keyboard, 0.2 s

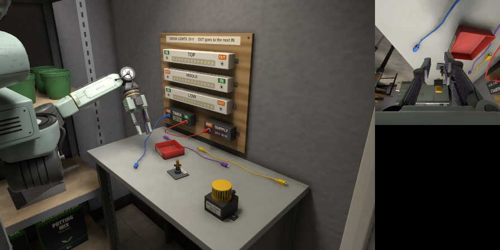R -192 404 1016, 30 86 -41, 81 0 59, 28. Base. Camera 1323, -1 35 94, 100 2 0

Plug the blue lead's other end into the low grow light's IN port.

> a7 f7 s29 e13
